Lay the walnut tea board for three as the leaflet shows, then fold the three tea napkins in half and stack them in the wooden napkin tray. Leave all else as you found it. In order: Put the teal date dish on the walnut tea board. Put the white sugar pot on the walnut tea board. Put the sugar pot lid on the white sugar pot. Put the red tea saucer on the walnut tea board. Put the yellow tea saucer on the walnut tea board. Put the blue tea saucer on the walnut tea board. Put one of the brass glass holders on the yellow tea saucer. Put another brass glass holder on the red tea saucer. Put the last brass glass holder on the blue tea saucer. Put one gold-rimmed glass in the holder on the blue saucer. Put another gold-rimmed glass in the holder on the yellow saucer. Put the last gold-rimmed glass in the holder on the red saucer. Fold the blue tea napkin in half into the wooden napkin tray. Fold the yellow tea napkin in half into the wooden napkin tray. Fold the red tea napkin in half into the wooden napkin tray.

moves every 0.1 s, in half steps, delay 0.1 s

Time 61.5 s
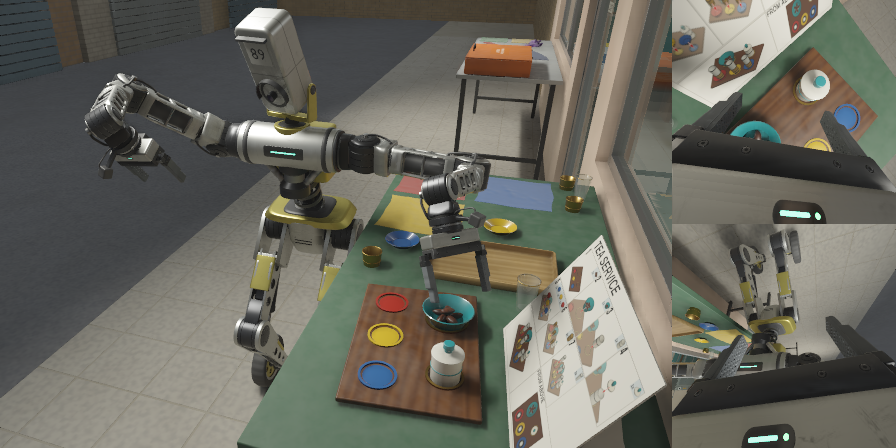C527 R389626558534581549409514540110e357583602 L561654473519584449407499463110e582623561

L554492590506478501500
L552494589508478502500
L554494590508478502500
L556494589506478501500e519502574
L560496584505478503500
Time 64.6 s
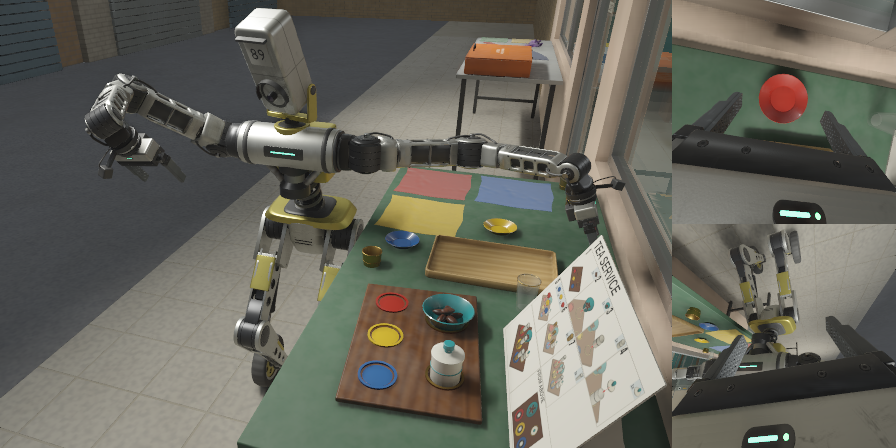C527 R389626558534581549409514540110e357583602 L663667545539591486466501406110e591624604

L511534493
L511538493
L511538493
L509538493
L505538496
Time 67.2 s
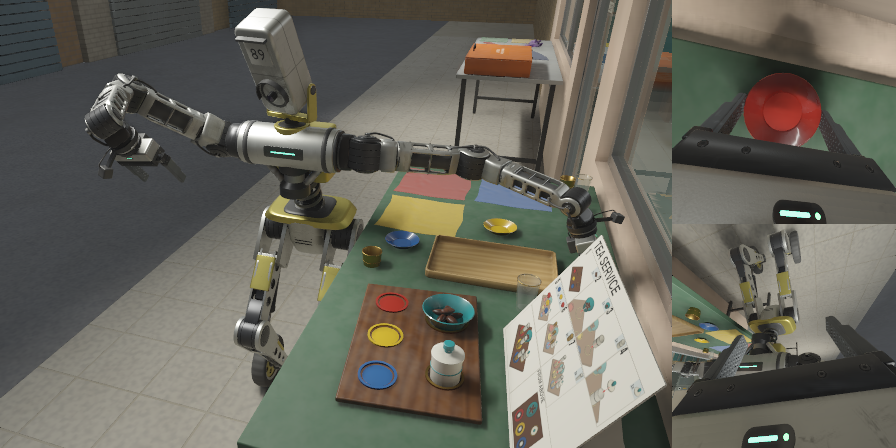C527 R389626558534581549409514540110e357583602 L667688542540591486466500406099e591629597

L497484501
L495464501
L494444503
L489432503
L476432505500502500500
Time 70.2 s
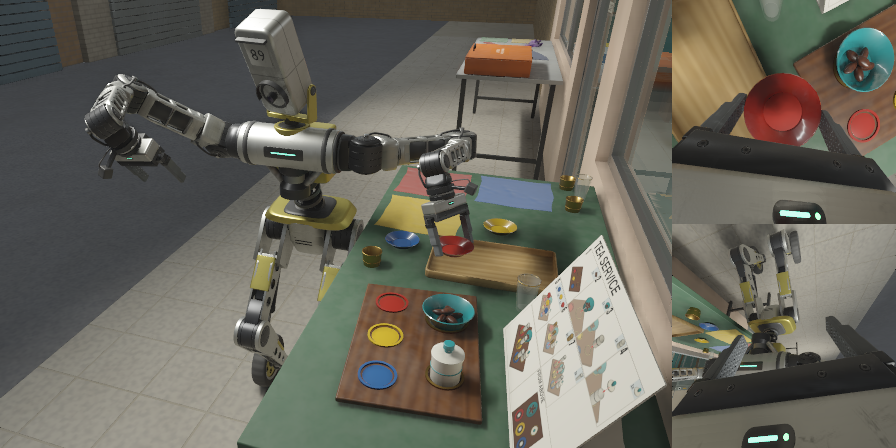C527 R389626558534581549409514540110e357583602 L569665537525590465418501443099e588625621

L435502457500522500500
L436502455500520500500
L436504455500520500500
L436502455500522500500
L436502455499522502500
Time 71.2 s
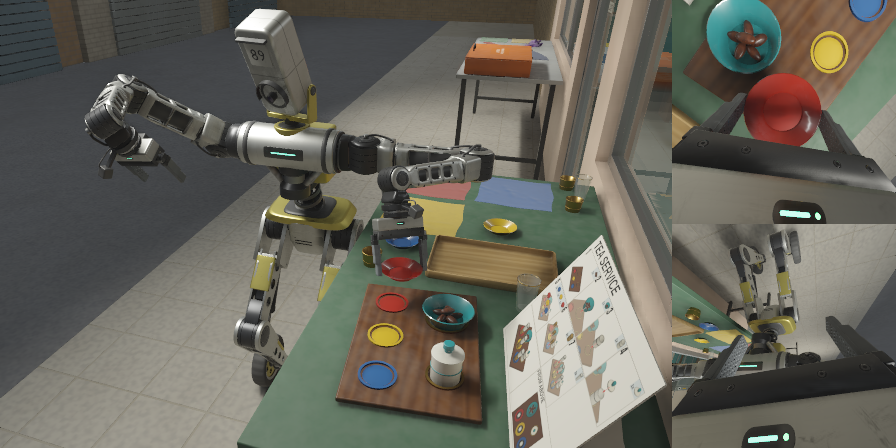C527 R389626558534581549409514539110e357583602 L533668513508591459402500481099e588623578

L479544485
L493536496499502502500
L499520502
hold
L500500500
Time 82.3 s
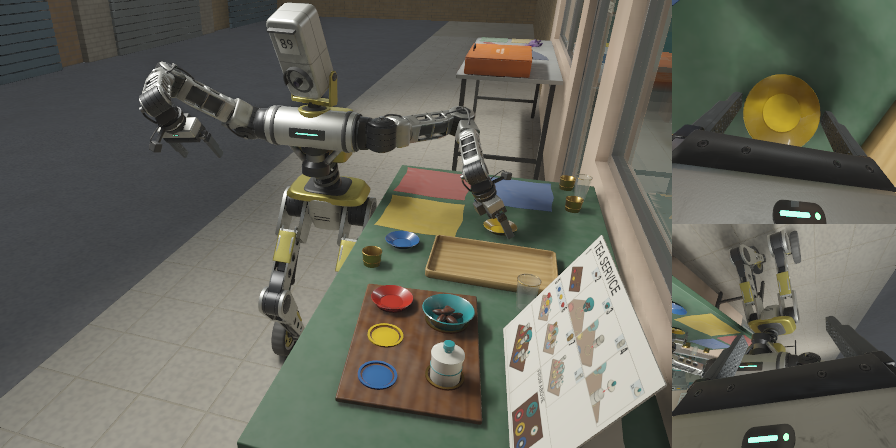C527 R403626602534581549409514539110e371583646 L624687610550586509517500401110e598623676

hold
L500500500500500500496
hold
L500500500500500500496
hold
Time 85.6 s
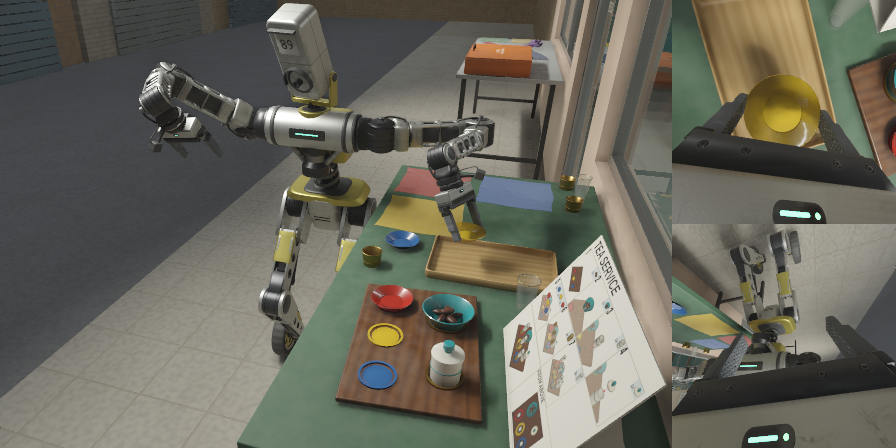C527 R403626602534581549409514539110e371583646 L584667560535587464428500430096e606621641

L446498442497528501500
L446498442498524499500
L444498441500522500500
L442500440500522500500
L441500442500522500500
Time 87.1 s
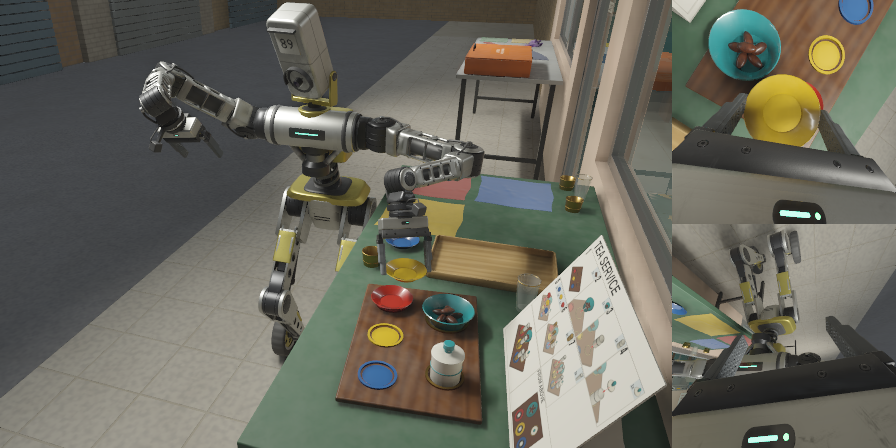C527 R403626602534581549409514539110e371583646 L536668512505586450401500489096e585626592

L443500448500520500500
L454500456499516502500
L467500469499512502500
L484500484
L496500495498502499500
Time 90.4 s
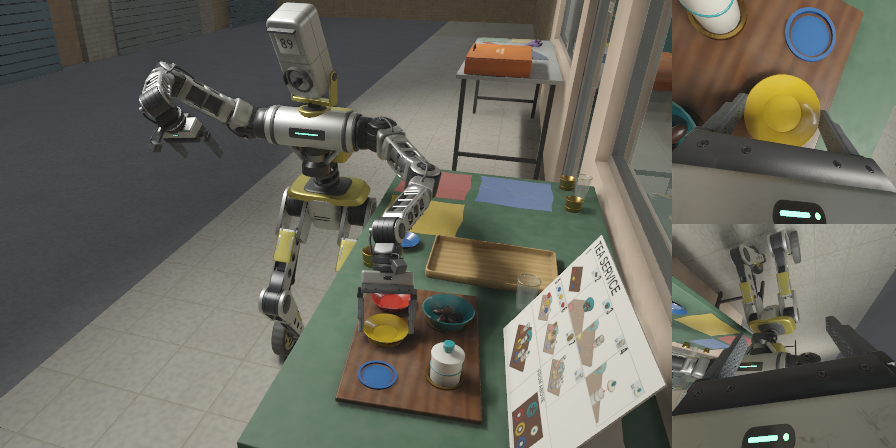C527 R403626602534581549409514539110e371583646 L523683478497586449400500505096e553633572

L500504500
L500504500
L500504500
hold
L500504500
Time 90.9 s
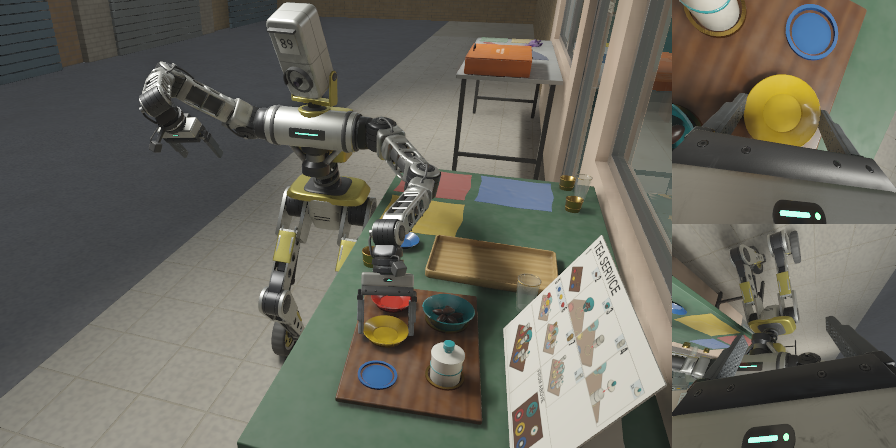C527 R403626602534581549409514539110e371583646 L523684478497586449400500505096e553633572

hold
L500508500
hold
L500500500
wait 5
L500500500500500500514
hold
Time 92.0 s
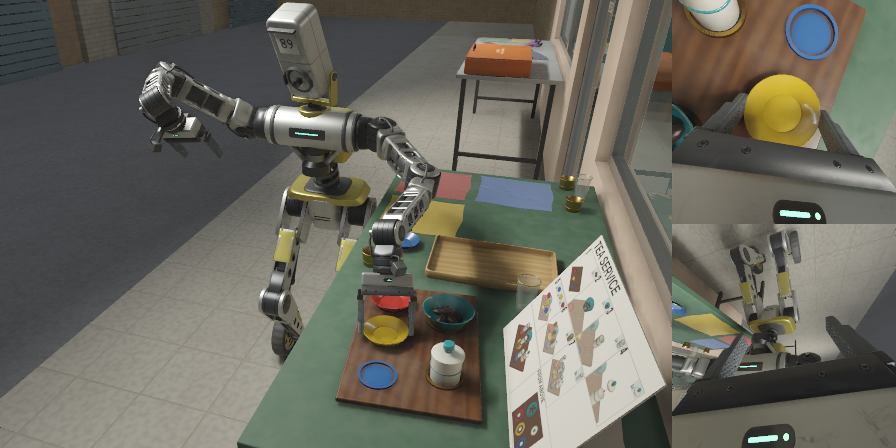C527 R403626602534581549409514539110e371583646 L523684478497586449400500505096e553633572

hold
hold
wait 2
L499482502
L500460507
L503438515
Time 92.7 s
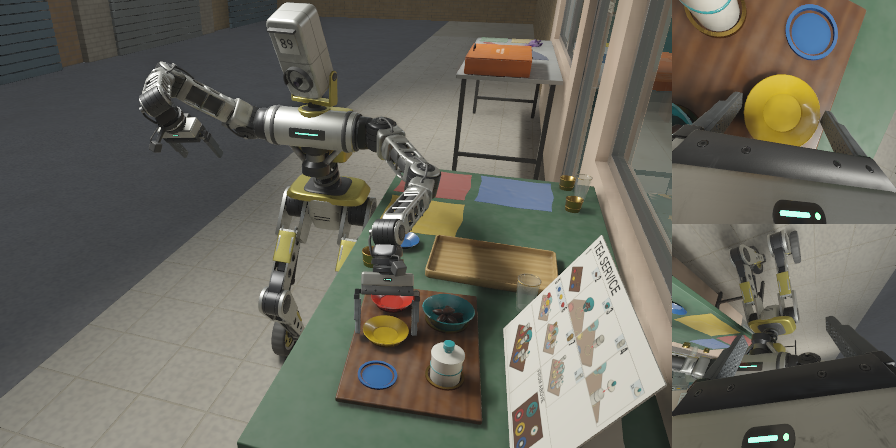C527 R403626602534581549409514539110e371583646 L523682478497586449400500505110e553633572

L507428527502500501500
L513440549507500500500
L520460572514500499500
L525480584517500499500
L524492589517500499500
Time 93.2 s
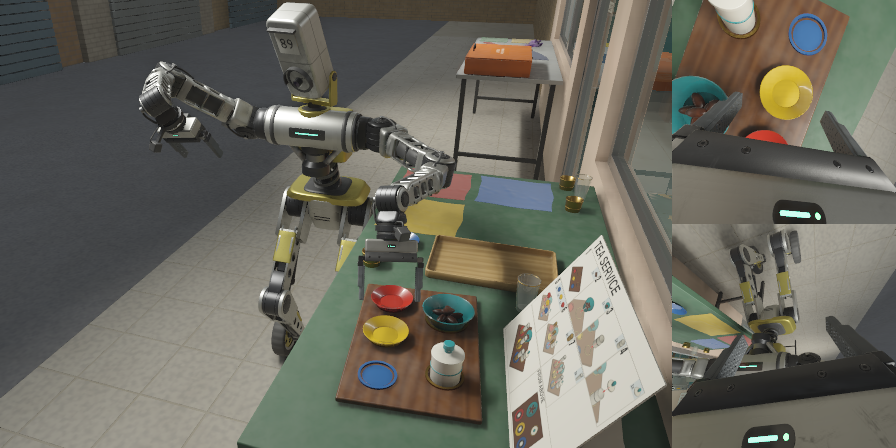C527 R403626602534581549409514539110e371583646 L526667489497589454400500505110e564626576

L525498591519500500500
L526500590519500500500
L526500590519500500500
L525500591519500500500
L525500591517500499500
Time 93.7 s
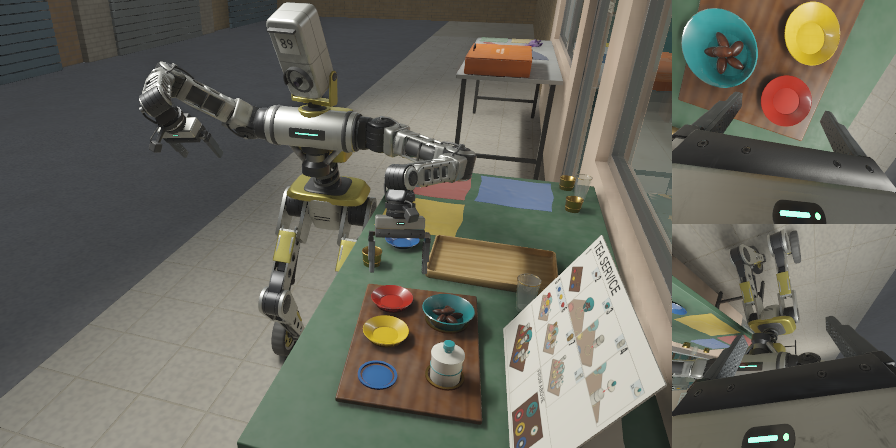C527 R403626602534581549409514539110e371583646 L533665514498595468400500505110e579625586

L525500591516500500500
L522502592518498501500
L519504593519494500500
L518508592518490501500
L518510592517486503500
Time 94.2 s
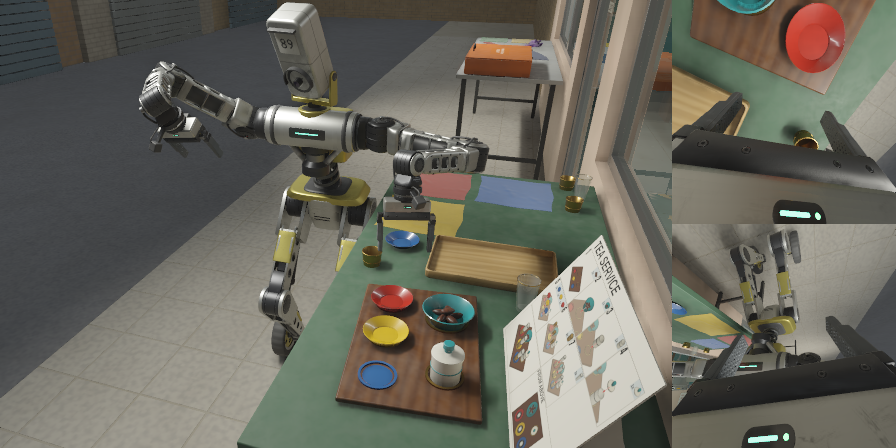C527 R403626602534581549409514539110e371583646 L539665539499598482400500503110e590625598

L515510593518484501500
L512512593516482500500
L511514592515482502500
L511512592515482502500
L511510592515482502500
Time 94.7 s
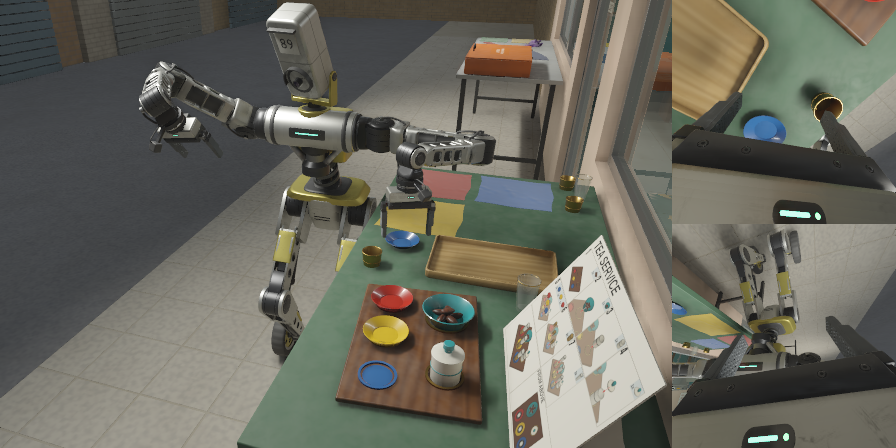C527 R403626602534581549409514539110e371583646 L543668564499600496401499488110e599624611

L511512588515484502500
L509510571513488501500
L507506551511492502500e511500532
L503504527506494501500e506504517
hold
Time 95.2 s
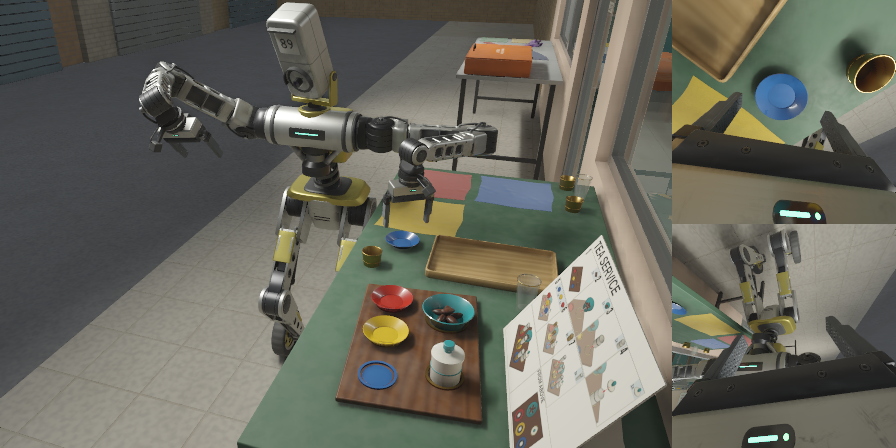C527 R403626602534581549409514539110e371583646 L546670585498600508403500475110e604622625

L500500500
hold
hold
L498506503
L499514506
L498522508
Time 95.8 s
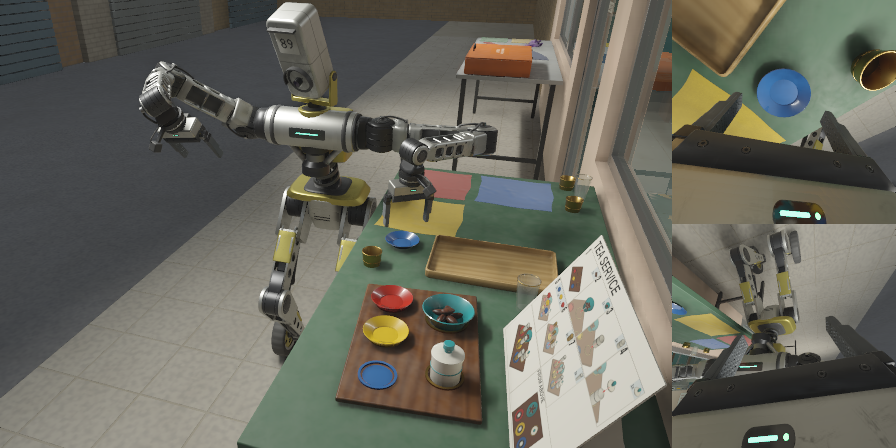C527 R403626602534581549409514539110e371583646 L546671586498600509404500474110e604622626

L497528510500502500500
L496530511
L497530510
L496530507
L497532505
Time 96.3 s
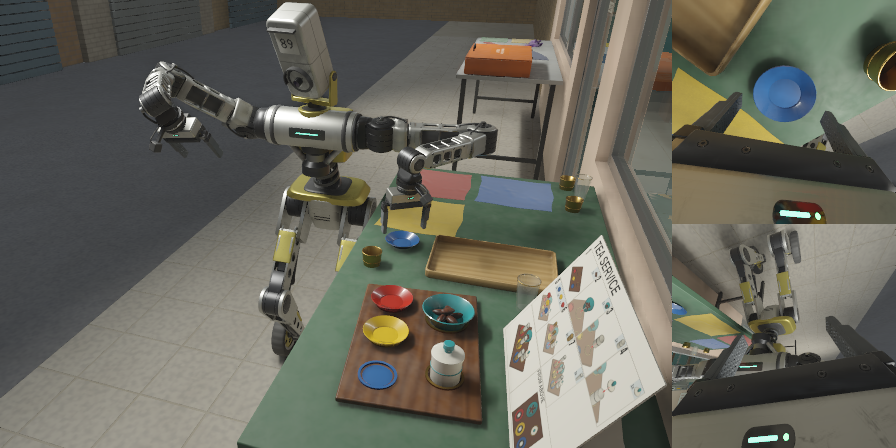C527 R403626602534581549409514539110e371583646 L545678589498600509403500475110e604622627

L499532502
L500532500
L500526500
L500518500
L500508500
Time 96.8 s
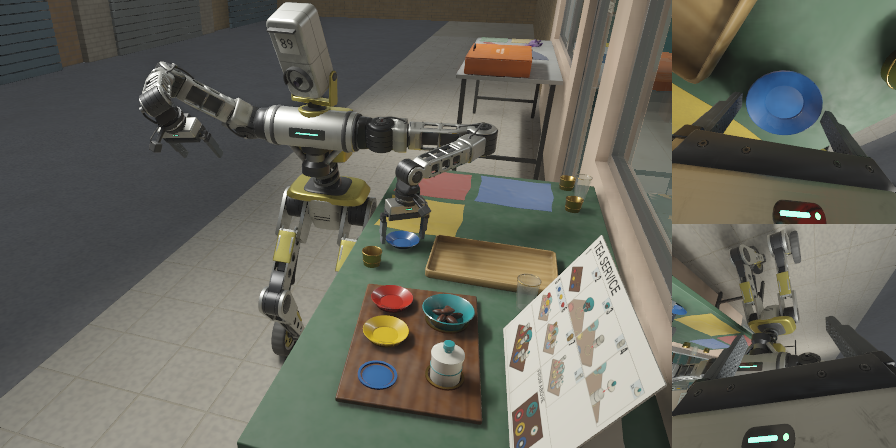C527 R403626602534581549409514539110e371583646 L545687589498600509403500474110e604622626

hold
hold
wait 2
L500500500500500500496
hold
L500500500500500500496
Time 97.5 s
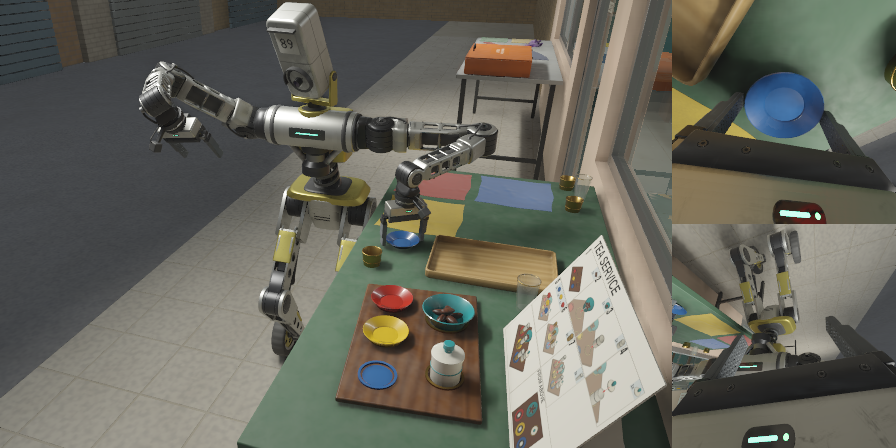C527 R403626602534581549409514539110e371583646 L545688589498600509403500474106e604622626

hold
L500500500500500500496
hold
L500500500500500500496
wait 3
L501484498
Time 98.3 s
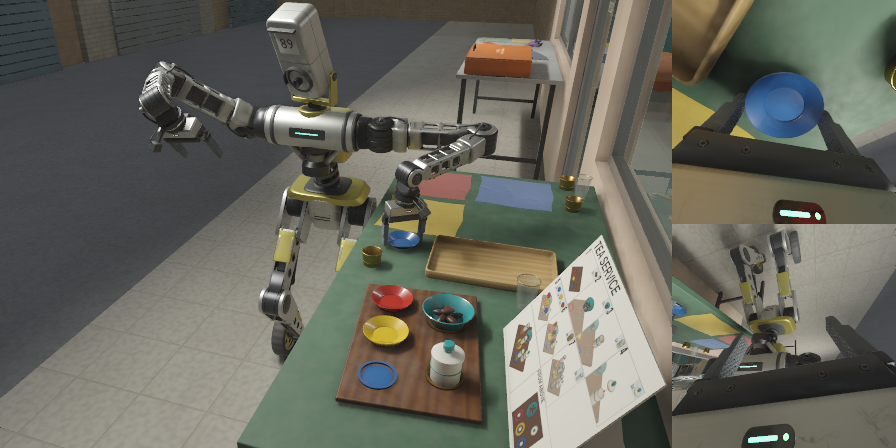C527 R403626602534581549409514539110e371583646 L545688589498600509403500474098e604622626

L500464496
L501442491
L502430485
L499434469500502500500
L496446451500504500500
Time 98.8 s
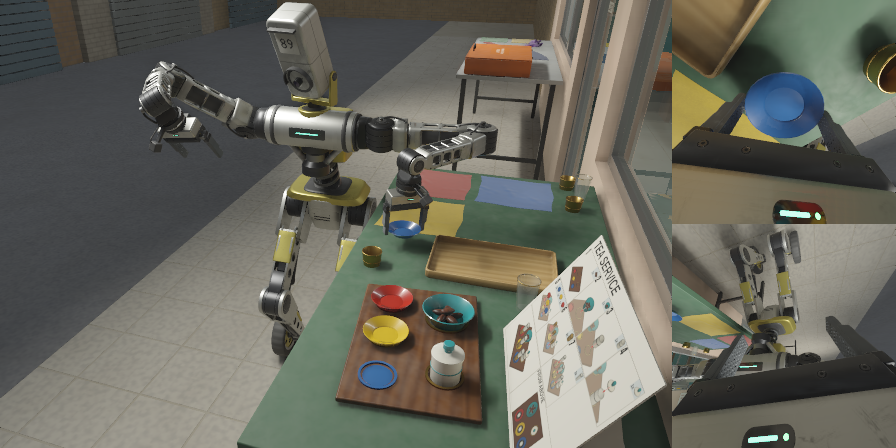C527 R403626602534581549409514539110e371583646 L545676587498600508403500474098e604622626

L492466435500506500500
L488482426500508500500
L487494423500508500500
L490500422498508499500
L489500421498508499500
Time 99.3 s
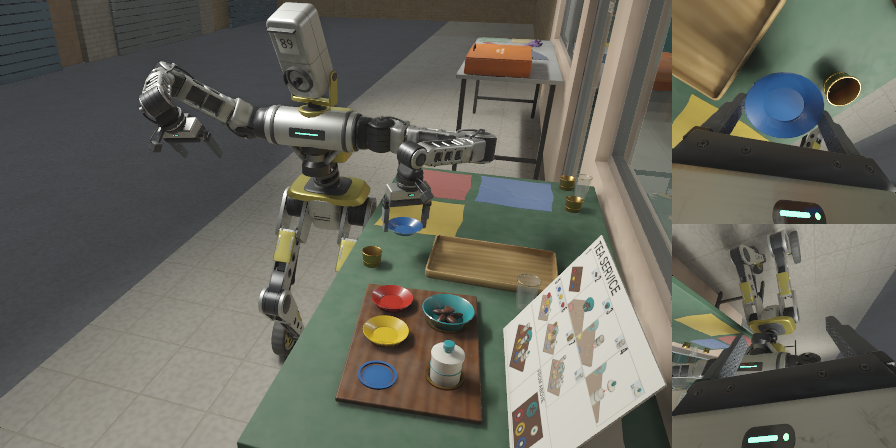C527 R403626602534581549409514539110e371583646 L543668570498600509402500480098e598624611

L489500421498508499500e468500444
L489500421500508500500e464498446
L489500421498508499500e462500447
L487500423498506499500
L489498421497506501500
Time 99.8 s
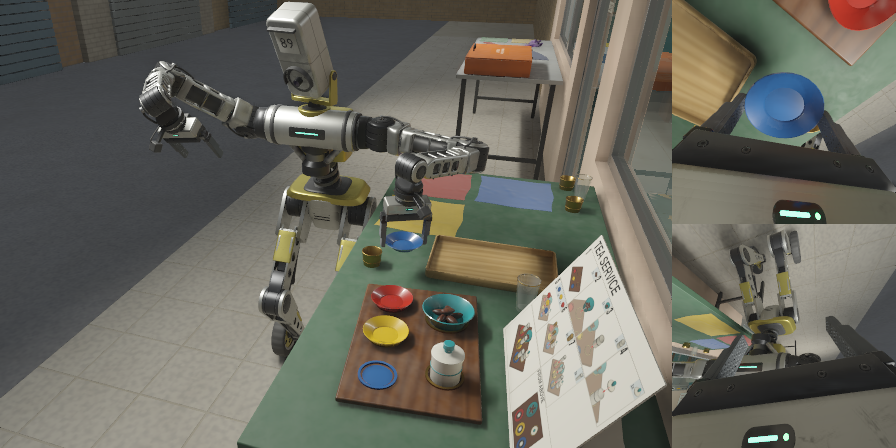C527 R403626602534581549409514539110e371583646 L540668548499600510401500488098e588625595

L490500422499508502500
L489500424500508500500
L490500438498506499500
L493500456498504499500
L499500478
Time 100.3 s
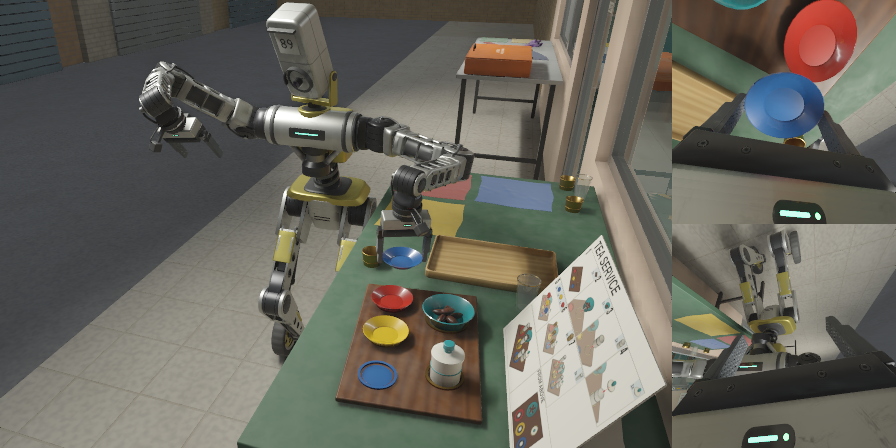C527 R403626602534581549409514539110e371583646 L536668528499600510400500495098e575625583

L500500493
hold
hold
hold
B507500500
B518500500
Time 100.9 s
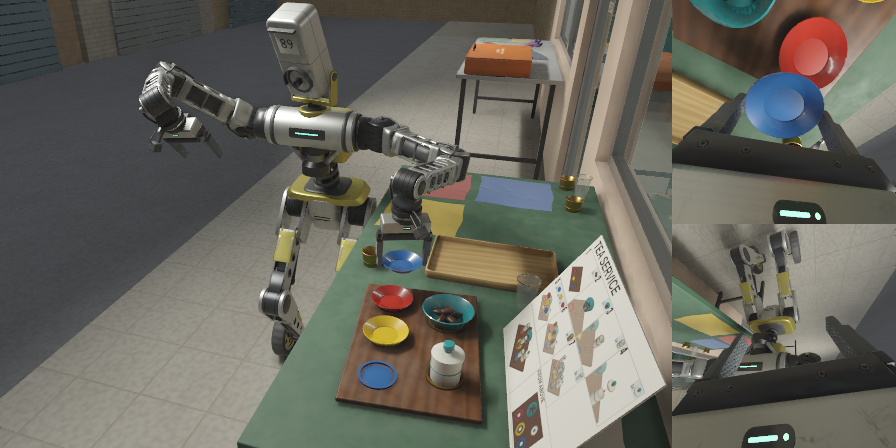C527 R403626602534581549409514539110e371583646 L536668525500600509400500495098e573625581

B531500500
B542500500
B551500500
B558500500
B561500500
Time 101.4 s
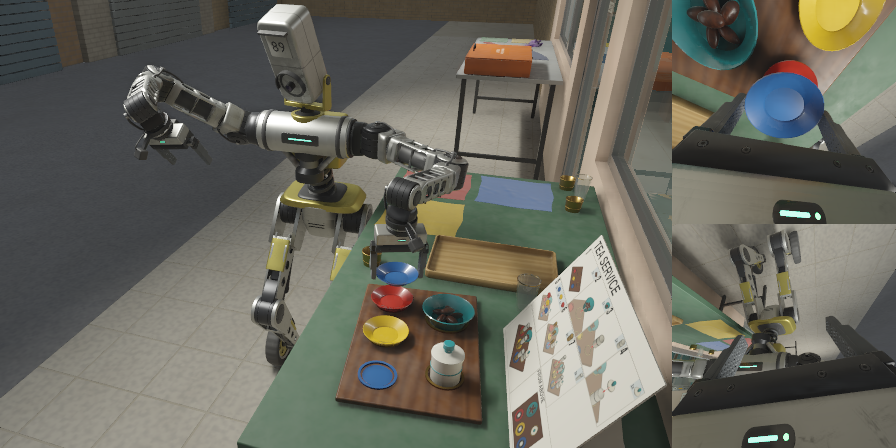C527 R398626585534581549409514539110e366583629 L531668508500600509400500495098e568625564

B562500501
B560500501
B556500500
B549500500
B540500500
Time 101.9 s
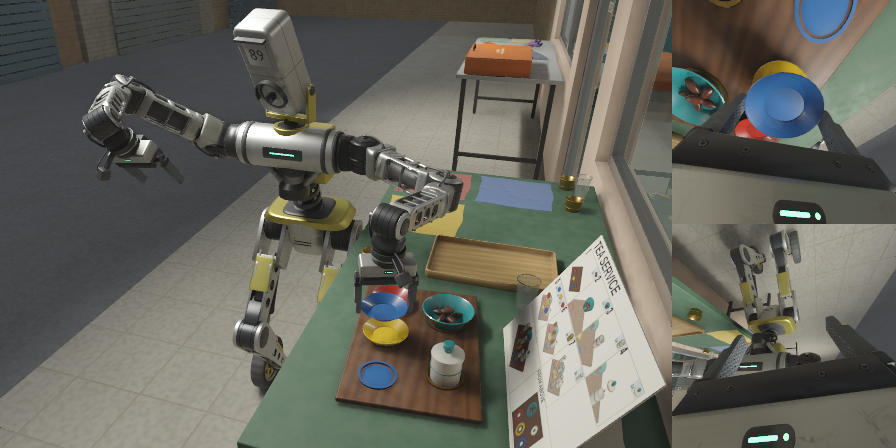C527 R388626553534581549409514539110e355583597 L521668476500600509400500495098e557625532

B529500500
B516500500
hold
hold
hold
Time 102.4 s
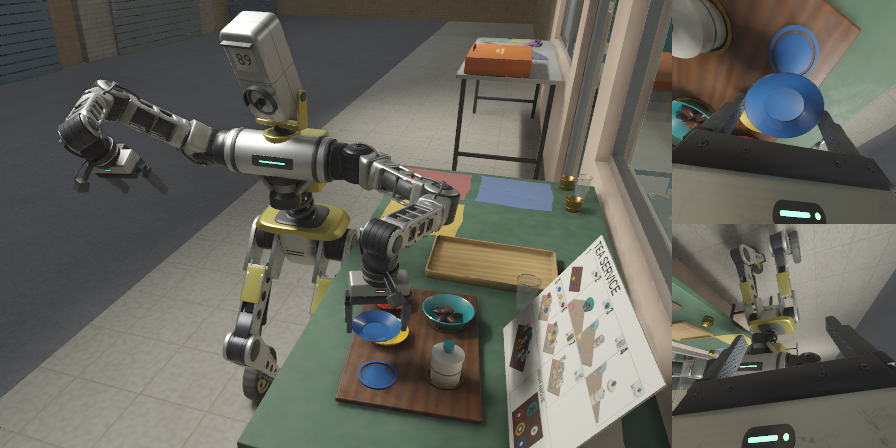C527 R383626539534580549409514539110e351583584 L516668463500600509400500495098e553625519

hold
hold
hold
L501504491
L501508479
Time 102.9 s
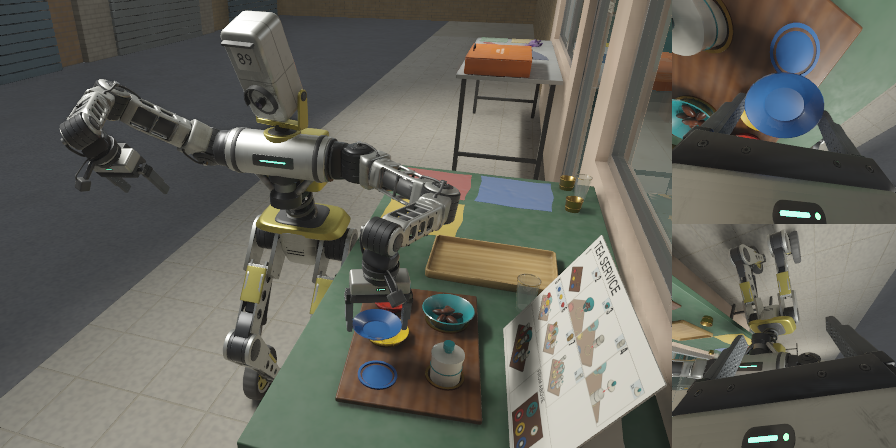C527 R384626540534581549409514539110e351583584 L517668463500600509400500495098e554625520

L500514468
L499518458
L500522456
L501524459
L500532468
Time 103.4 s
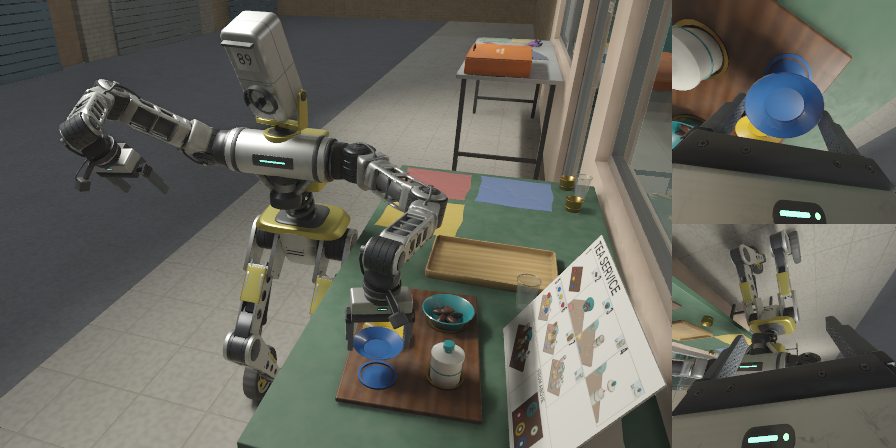C527 R384626540534581549409514539110e351583584 L517673453499600510400500495098e546625515

L501540479
L502536489
L499524497
L500512500
L500504500
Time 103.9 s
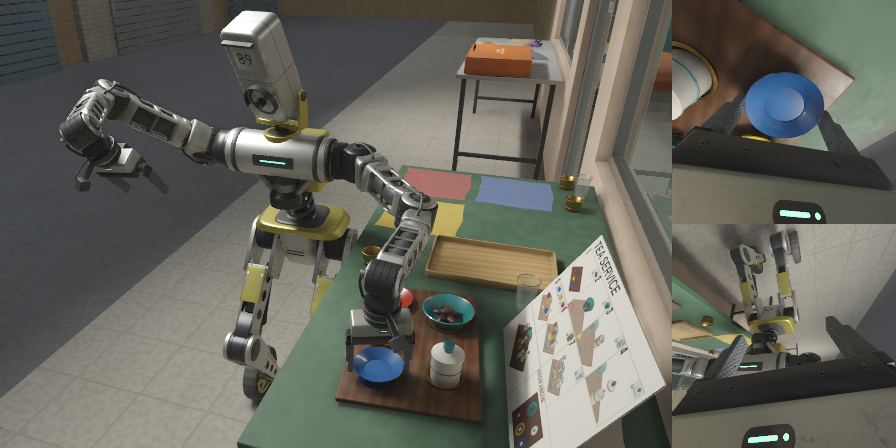C527 R384626540534581549409514539110e351583584 L517681449500600509400500495098e540628513

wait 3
L500502500
hold
L500504500
L500504500
L500504500
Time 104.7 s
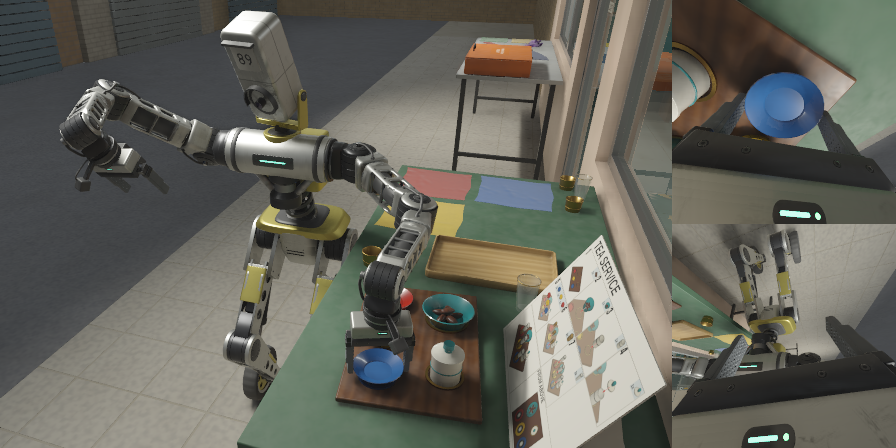C527 R384626540534581549409514539110e351583584 L517682449500600509400500495098e540629513

L499504502
L499504502
L500504500
L501504498
L500504500
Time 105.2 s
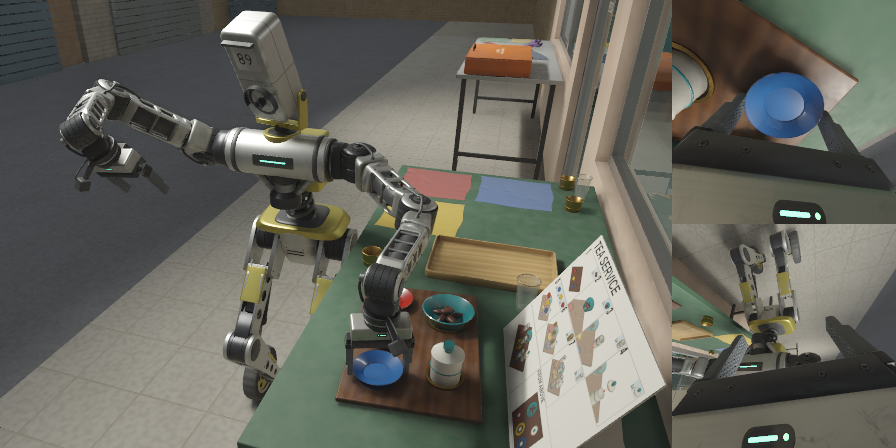C527 R384626540534581549409514539110e351583584 L517683449500600509400500495098e540629513

L500504500
L502504501
L500504500
L500504500
L500506500
L500508500
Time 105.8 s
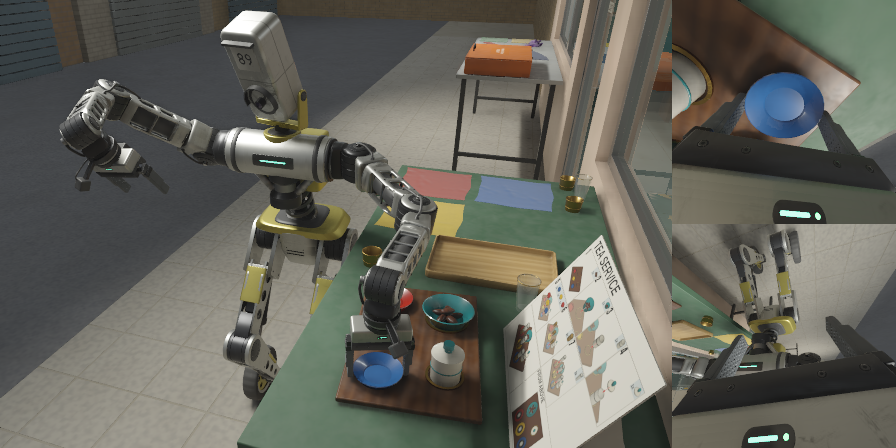C527 R384626540534581549409514539110e351583584 L517684449499600509400500495098e540630513

L500500500
hold
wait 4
L499500502500500500512
hold
hold
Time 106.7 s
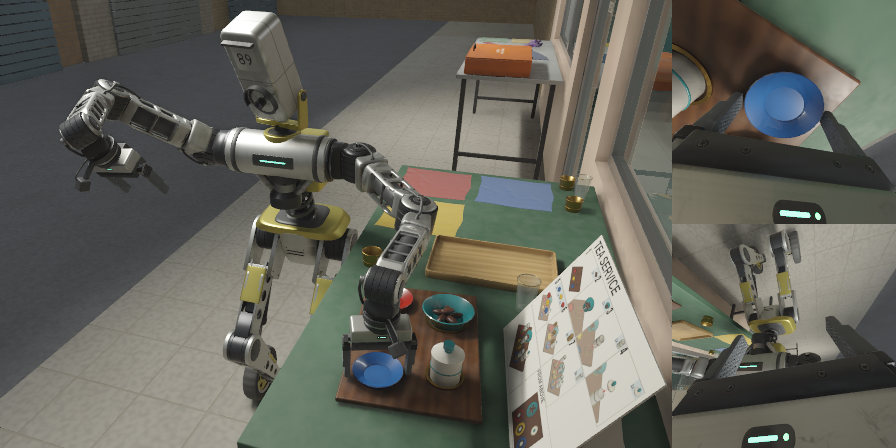C527 R384626540534581549409514539110e351583584 L517684450500600509400500495110e540630513

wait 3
L501480505
L501454510
L501426514
L503412518500500500496
L519414530497496498500
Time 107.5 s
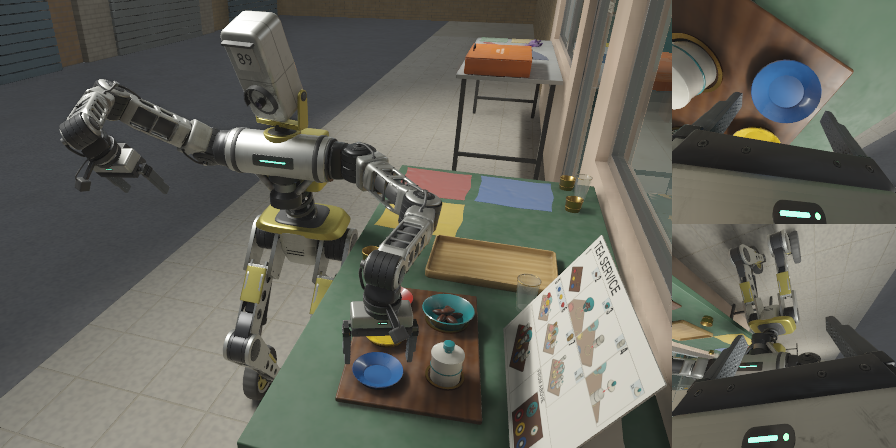C527 R384626540534581549409514539110e351583584 L517675452499600509400500495110e543626514

L537426540492490498496
L557450550489482496500
L570472555486478496496
L578484557484476495500
L582490558482476494496
